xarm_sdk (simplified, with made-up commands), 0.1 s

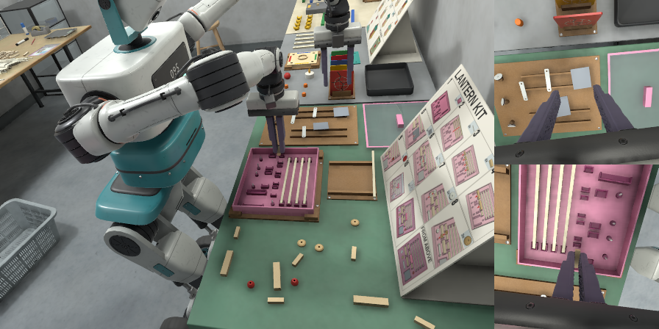R 363 57 52, 0 0 -100, -100 -1 0, 8. L 516 305 124, 0 0 -100, 100 8 0, 58. Base. Camera 548 -725 647, -27 74 -62, 96 22 -16
right.set_servo_cartesian([362.9, 57.1, 51.6, -179.9, 0.0, -89.2])
right.set_gripper_position(54)
left.set_servo_cartesian([515.6, 305.4, 123.5, -179.9, -0.2, 94.5])
left.set_gripper_position(386)
base.move(0.0, 0.0, 0.0)

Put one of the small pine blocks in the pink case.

right.set_servo_cartesian([363.1, 56.1, 47.7, -179.9, 0.0, -89.2])
right.set_gripper_position(48)
left.set_servo_cartesian([515.6, 305.5, 123.5, -179.9, -0.2, 94.5])
base.move(-0.2, 0.0, 0.0)
